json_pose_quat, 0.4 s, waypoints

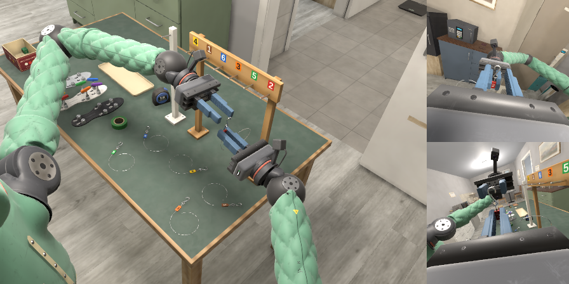R 571 276 367, -57 81 16, 81 58 -9, 10. L 564 292 416, 57 -81 -12, -81 -58 9, 32. Camera 429 -377 1006, 12 69 -71, 99 -12 5
{"right": {"position": [0.571, 0.276, 0.367], "rotation": [0.690, -0.325, -0.562, -0.320], "gripper": 0.010}, "left": {"position": [0.564, 0.292, 0.416], "rotation": [0.333, 0.679, -0.317, 0.573], "gripper": 0.032}}

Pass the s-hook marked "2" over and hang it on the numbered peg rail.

{"right": {"position": [0.576, 0.282, 0.364], "rotation": [0.668, -0.352, -0.557, -0.346], "gripper": 0.000}, "left": {"position": [0.541, 0.328, 0.422], "rotation": [0.330, 0.682, -0.315, 0.572]}}
